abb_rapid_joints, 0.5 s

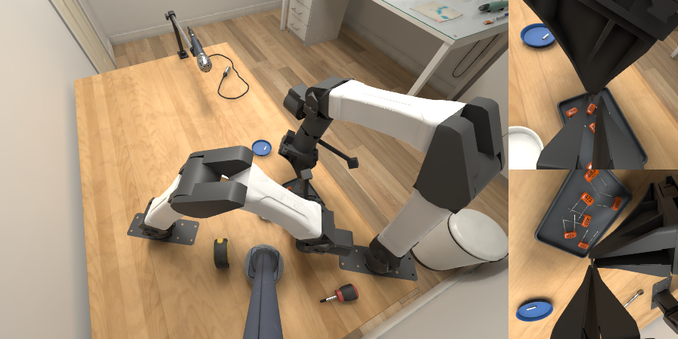R joints 43 10 100 68 68 -40, 246 -75 92, -24 28 -93, -96 8 27, 2. L joints 90 36 96 56 149 -84, 230 -77 76, 86 7 -51, 6 -100 -5, 12. Camera -92 10 631, 53 8 -85, 15 -99 0
T_ROB_R: MoveAbsJ [43.2,10.4,100.1,68.4,68.3,-39.9], vmax, fine, tool0;
T_ROB_R: g_MoveTo 1.7;
T_ROB_L: MoveAbsJ [89.8,36.4,95.5,55.9,149.0,-84.0], vmax, fine, tool0;
T_ROB_L: g_MoveTo 11.9;

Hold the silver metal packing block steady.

T_ROB_R: MoveAbsJ [54.4,22.4,83.1,64.7,75.1,-26.1], vmax, fine, tool0;
T_ROB_R: g_MoveTo 0.0;
T_ROB_L: MoveAbsJ [90.7,25.6,110.4,51.5,146.2,-67.0], vmax, fine, tool0;
T_ROB_L: g_MoveTo 0.0;
